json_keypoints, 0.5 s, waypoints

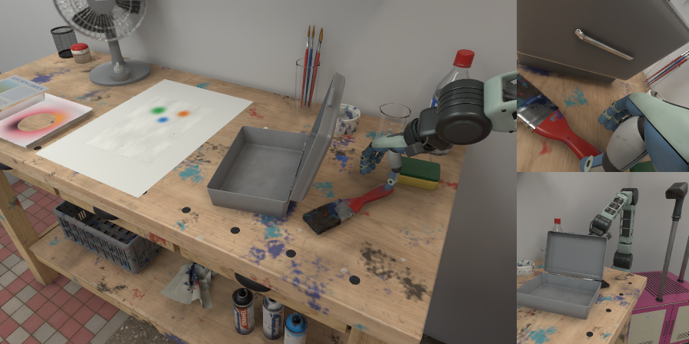R 642 283 57, -4 11 -99, 95 32 0, 48, tips 13 9 105, 18 69 105, 3 69 105, -10 70 102, -23 72 92. Camera 121 672 547, 76 -20 -62, -27 -96 -1
{"arm": {"points": [646.6, 269.3, 176.3, 610.0, 271.6, 57.1, 674.0, 293.5, 57.1], "thumb": [12.9, 9.2, 104.7], "index": [17.7, 69.4, 105.3], "middle": [3.3, 69.3, 104.8], "ring": [-10.5, 70.3, 102.3], "little": [-23.0, 72.0, 91.8]}}

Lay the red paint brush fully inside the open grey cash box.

{"arm": {"points": [646.8, 268.0, 137.6, 610.2, 270.2, 18.5, 674.1, 292.1, 18.4], "thumb": [13.1, 8.9, 104.7], "index": [17.6, 69.1, 105.3], "middle": [3.4, 69.5, 104.9], "ring": [-10.5, 70.1, 102.3], "little": [-23.0, 72.1, 91.8]}}
